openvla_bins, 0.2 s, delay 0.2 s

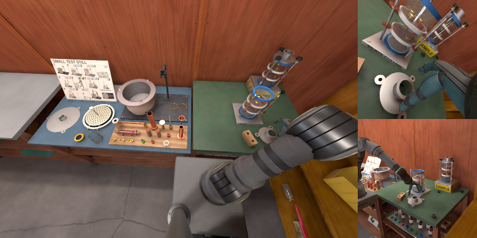R 536 59 653, 0 54 84, 32 -80 52, 81, tips 13 -10 103, 17 88 104, 4 89 106. Base. Camera 667, 0 -54 -84

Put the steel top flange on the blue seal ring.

128 136 141 128 127 126 240 128 132 128 128 125 128 128 125 128 128 128 128
